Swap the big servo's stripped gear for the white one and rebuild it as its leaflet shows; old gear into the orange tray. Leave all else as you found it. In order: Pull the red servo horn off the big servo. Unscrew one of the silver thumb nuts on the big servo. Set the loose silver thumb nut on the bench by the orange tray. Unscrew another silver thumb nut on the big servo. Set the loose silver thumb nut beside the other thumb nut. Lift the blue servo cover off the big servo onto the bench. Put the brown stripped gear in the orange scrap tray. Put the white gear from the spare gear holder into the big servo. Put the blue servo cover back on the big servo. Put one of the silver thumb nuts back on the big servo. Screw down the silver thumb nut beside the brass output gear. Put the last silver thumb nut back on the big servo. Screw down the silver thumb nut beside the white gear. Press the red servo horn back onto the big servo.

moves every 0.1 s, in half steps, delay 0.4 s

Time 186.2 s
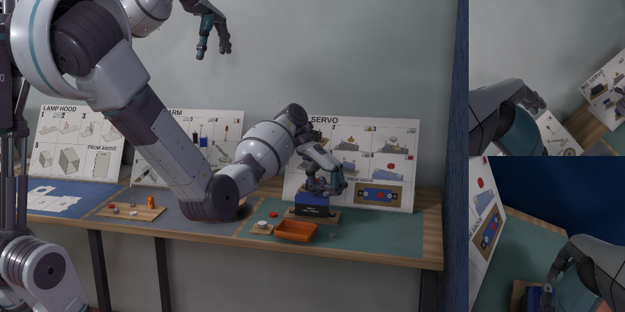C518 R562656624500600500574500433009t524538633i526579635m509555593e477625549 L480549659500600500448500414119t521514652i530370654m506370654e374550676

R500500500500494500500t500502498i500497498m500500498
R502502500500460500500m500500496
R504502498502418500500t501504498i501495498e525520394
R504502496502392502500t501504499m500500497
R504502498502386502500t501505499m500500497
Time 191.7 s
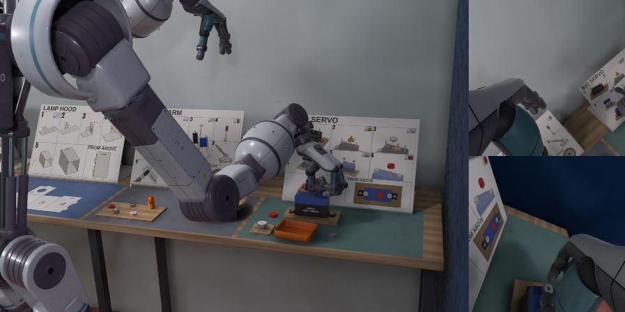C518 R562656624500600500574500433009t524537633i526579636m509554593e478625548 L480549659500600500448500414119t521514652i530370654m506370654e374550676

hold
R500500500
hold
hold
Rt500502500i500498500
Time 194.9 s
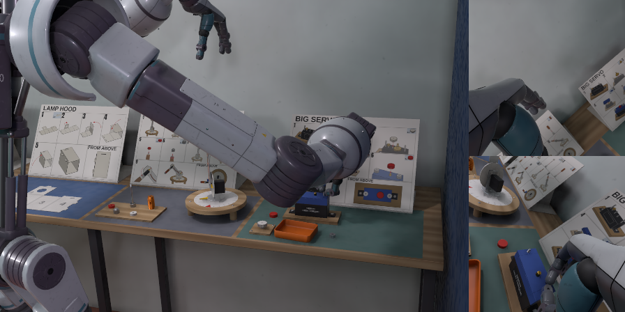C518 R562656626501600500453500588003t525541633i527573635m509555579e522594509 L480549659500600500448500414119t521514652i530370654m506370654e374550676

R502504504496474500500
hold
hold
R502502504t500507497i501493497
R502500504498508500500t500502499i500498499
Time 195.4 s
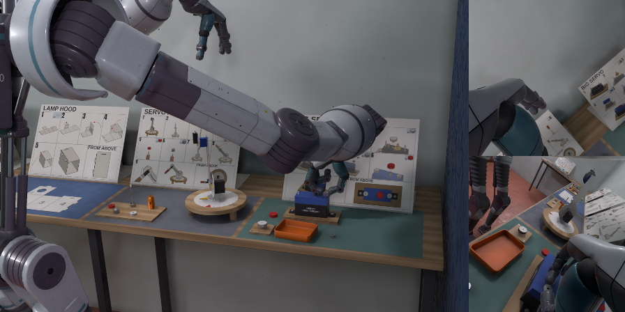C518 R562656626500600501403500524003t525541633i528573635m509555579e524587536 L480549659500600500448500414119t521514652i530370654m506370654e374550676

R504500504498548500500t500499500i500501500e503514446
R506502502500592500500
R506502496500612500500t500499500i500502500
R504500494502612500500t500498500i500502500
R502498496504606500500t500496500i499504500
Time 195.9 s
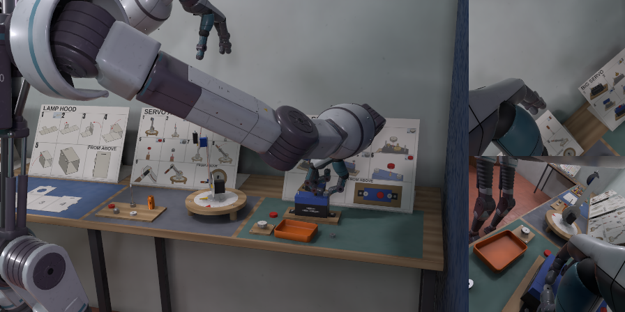C518 R562656626500600500403500524003t526541633i528573635m509555579e524586537 L480549659500600500448500414119t521514652i530370654m506370654e374550676

R500500498504600500500m500500501e471534396
R500500500504596500500t499499500i499503500m500499506e441568429
R500500498504592498500m500500507e419590457
R502502494502592498500m500500507e424580473
R504498494500592498500m500500507
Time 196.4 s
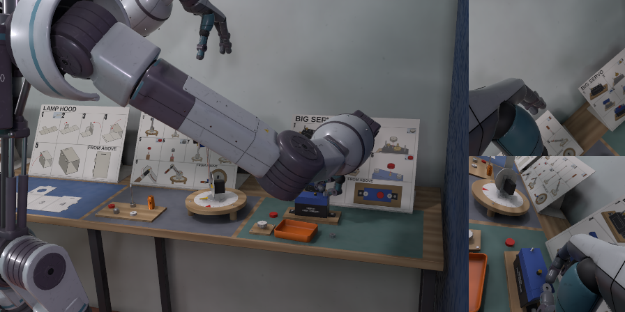C518 R563656626500600498457502590007t525538633i527576635m509555579e523594509 L480549659500600500448500414119t521514652i530370654m506370654e374550676

R502498496500592498500m500499506
R498502496498594496500e428566529
R498502498498604496500m500500502
R496504500496616496500
R496504500496622496500
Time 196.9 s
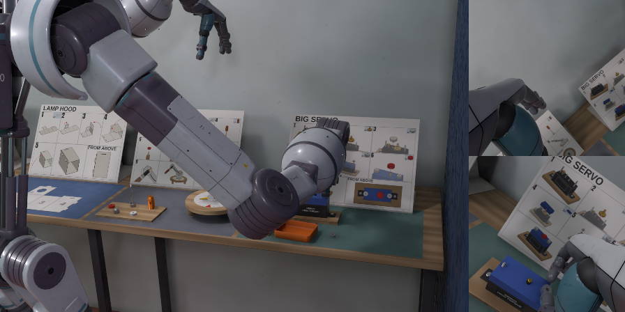C518 R563656625498600500536501593009t524537633i526579635m509555588e507610499 L480549659501600500448500414119t521514652i530370654m506370654e374550676

R494504500496622496500
R496504500496590496500
R496502502494544496500
hold
R502500498t500500501
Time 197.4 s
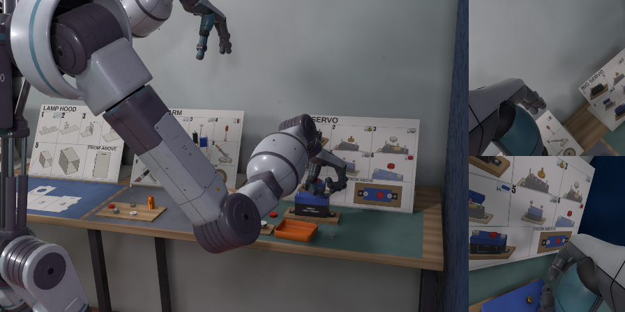C518 R563657624498600502597502525009t524537633i526579635m509554592e487627515 L480549659500600500448500414119t521514652i530370654m506370654e374550676

hold
hold
Rt500502500i500498500
Rt500505500i500495500
hold
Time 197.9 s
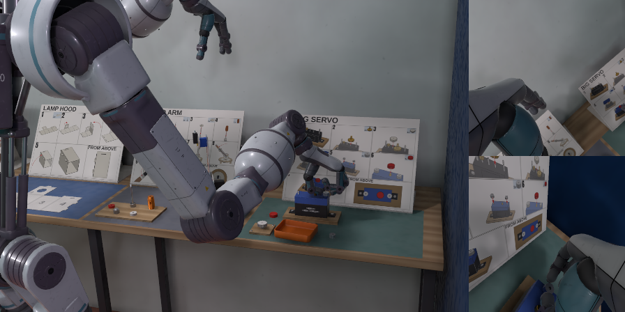C518 R562657624500600500599500485009t524537633i526579635m509554593e480629529 L480549659500600500448500414119t521514652i530370654m506370654e374550676

Rt500499500i501495500
Rt500499499i500499500
Rt500502498i500498498m500500499
Rt501506498i501496498m500499496
Rt501507498i501495498
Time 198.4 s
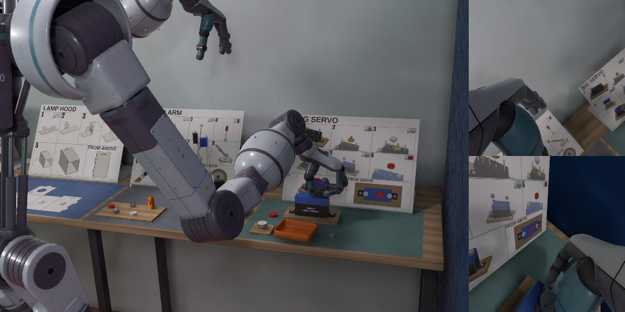C518 R562657624500600500599500485005t524540634i527575635m509554592e480629529 L480549659500600500448500414119t521514652i530370654m506370654e374550676

R500500500500486500500m500500496e512498478
R502502500500442500500t500506498i501494498m500500496
R504502500502400502500t500506498m500500496
R506502500502380502500m500500496e574460373
R506502500504380502500i501494497m500500496
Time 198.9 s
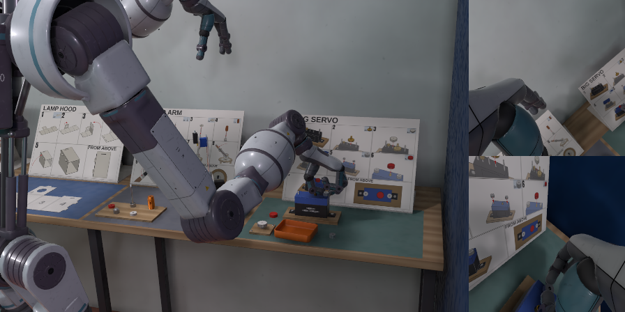C518 R562657624500600500599500486003t525540633i527573635m509553589e480629529 L480549659500600500448500414119t521514652i530370654m506370654e374550676

R506504502504388502500
R504504502504398504500m500501497
R504502504504404504500
R504502504504408506500
R502502504504412504500m500501498
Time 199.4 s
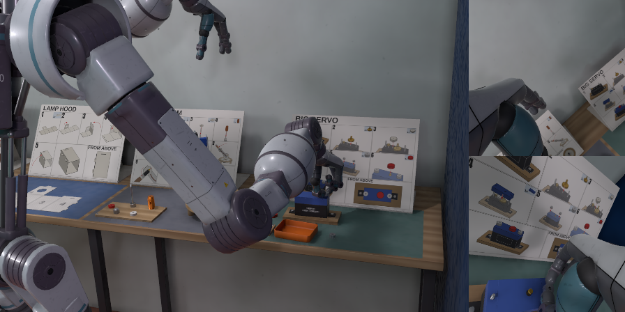C518 R563657625501600498573500568003t525540633i527573635m509554582e495621506 L480549659500600500448500414119t521514652i530370654m506370654e374550676

R500502504502410504500e560436533
R500502504502406504500e563430551
R502500504500404504500
R500502504500400504500
R498502506500394504500
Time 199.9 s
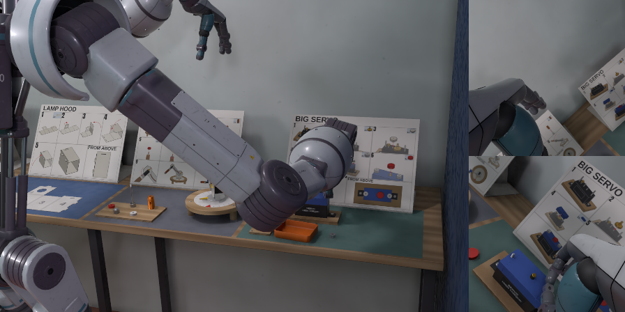C518 R563657626501600500499500600004t524540633i527573635m509555579e513605499 L480549659500600500448500414119t521514652i530370654m506370654e374550676

R496502504500386502500
R496500504498388502500
R498496502496426502500
R500494502496468500500
R500490500
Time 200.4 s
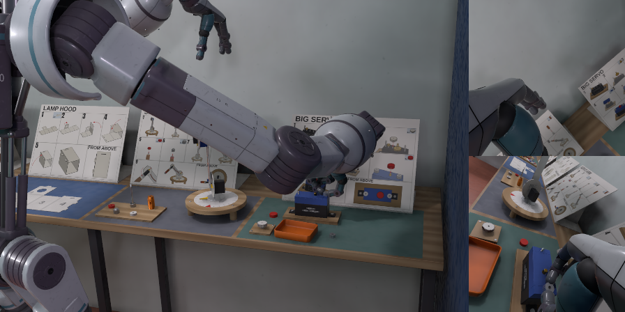C518 R562658626501600501422500562004t524541633i527573635m509556578e523593519 L480549659500600500448500414119t521514652i530370654m506370654e374550676

R500486500
R500478500
R500478502t501504499i500496498
R500484502t501502499i500497499m500500501
Rm500500502
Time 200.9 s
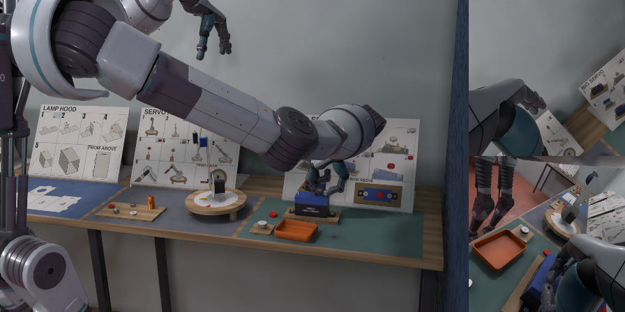C518 R562656626500600501403500523003t524541633i527573635m509556578e524587538 L480549659500600500448500414119t521514652i530370654m506370654e374550676

Rm500499503
hold
R500498496500504500500
R506494480500518500500
R512490460500536500500
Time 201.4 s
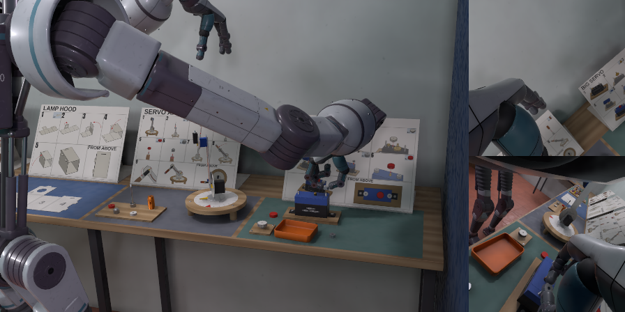C518 R562652626500600500403500523004t524540633i527573635m509556580e525586537 L480549659500600500448500414119t521514652i530370654m506370654e374550676

R515494444500564500500m500500501e510516374
R517498440500586500500t501504498i501496498
R517500440502600502500t501505498m500501499
R513500446502602500500i501495497m500501497
R511500452502598500500t501506498
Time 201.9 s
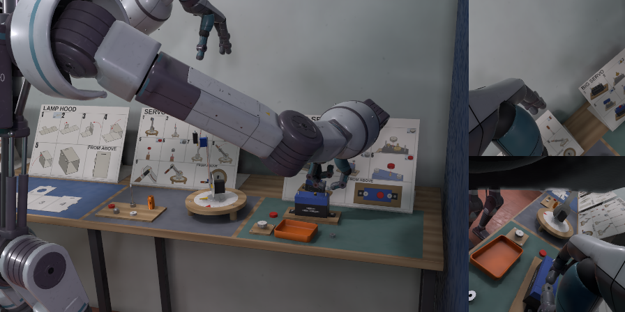C518 R563651621500600499408501540004t524540633i527573635m509555582e525587529 L480549660500600500448500414119t521514652i530370654m506370654e374550676

R511500456504590500500i501494497
R513500454504584500500t500506498m500500499
R515500442502580498500
R517500428502578498500
R515520428502558498500
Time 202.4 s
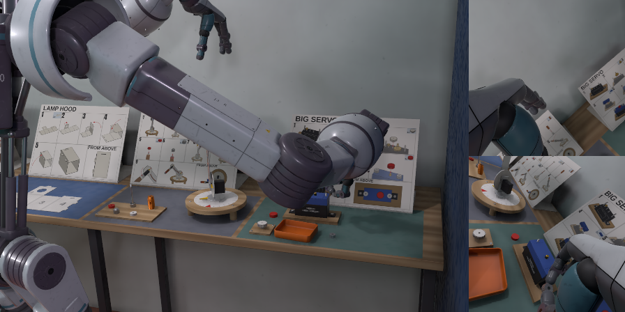C518 R567651608500600498470502595004t525540633i527573635m509556579e524589491 L480549659500600500448500414119t521514652i530370654m506370654e374550676

R511552440502528500500
R507582460
R504596482t501505499i501495498
R500588498500500498500t501504499i501496498
R500570502t501505499i501495498
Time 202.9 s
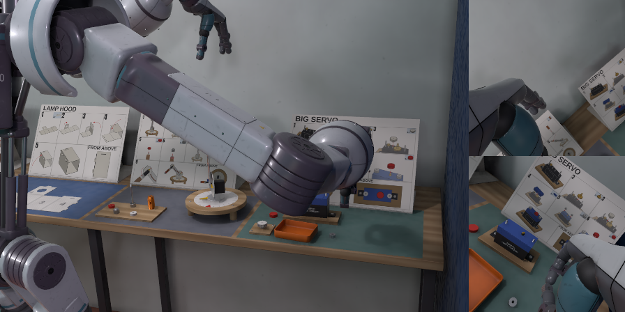C518 R570653592500600500531500595004t524540633i527573635m509556579e520581466 L480549659501600500448500414119t521514652i530370654m506370654e374550676

R498548500t501506498
R498532498t501505498
R500518500t501504498
Rt500502499i500497498m500500501
Rm500500502
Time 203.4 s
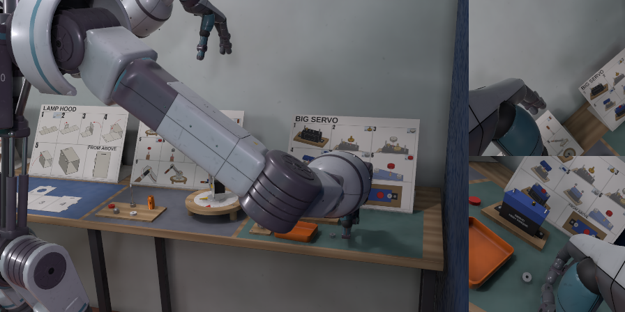C518 R571674589500600500532500595004t524540634i527573635m509556579e515589466 L480549659500600500448500414119t521514652i530370654m506370654e374550676

Rt500503499i500496498
Rt501504499m499500500
Rt500502499i500498499m500500499
R500500500t500499500i500500501
Ri500501500
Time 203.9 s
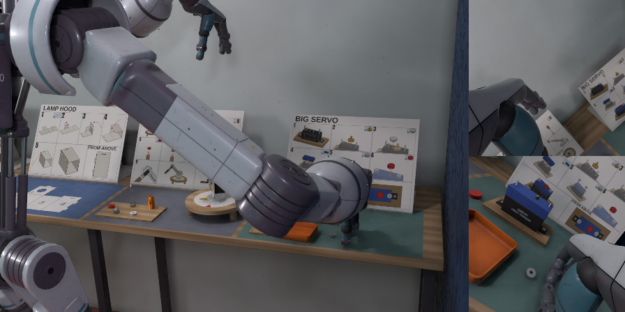C518 R571677589500600500532500595004t525540633i527573635m509556580e514592467 L480549659500600500448500414119t521514652i530370654m506370654e374550676

R500498500t500499500
Rt500499500i500501499
R500496500t500498500i500502500
R500488500t500494501i499507500m500500502
R502476500t500492500i499510500m500499507
R502460500t500490500i499511500m500498509
R500444500t500490502i499511500m500499509
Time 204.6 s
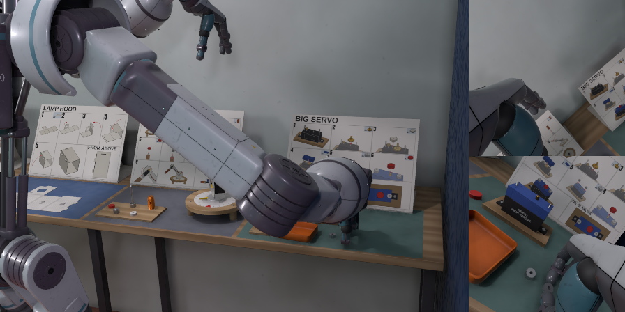C518 R571677589500600500532500595007t525538633i527575635m509556579e514592467 L480549659500600500448500414119t521514652i530370654m506370654e374550676

R500426500t498490507i498510505
R500412500t499494505i498507505m500501504
R490418522t499497502
R475436554t499499500
R463464582t499500500
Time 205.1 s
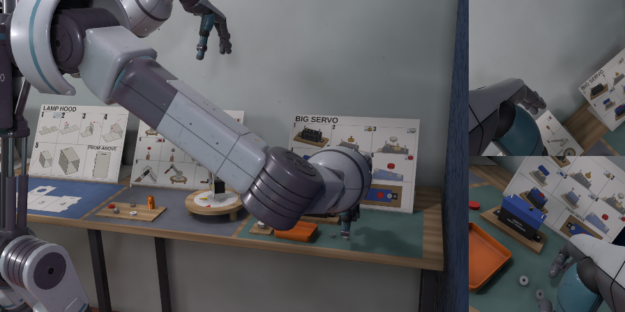C518 R571667589500600500532500595026t524525635i525590635m509554590e516587465 L480549659500600500448500414119t521514652i530370654m506370654e374550676

R457484595t501500500
R455498599t501500500
R455500597
R457498589
R461498578
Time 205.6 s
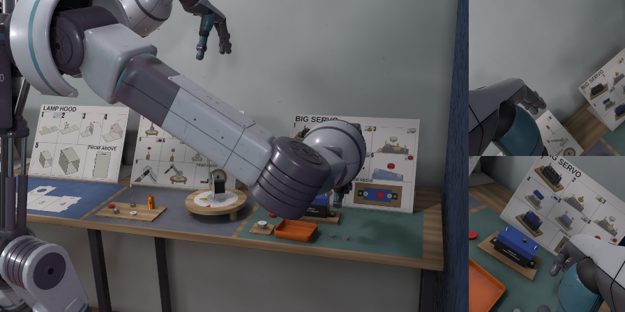C518 R566651601500600500532500595034t522521639i523595640m509555593e519584468 L480549659500600500448500414119t521514652i530370654m506370654e374550676

R469500564
R477500550
R486500530
R494500512
hold
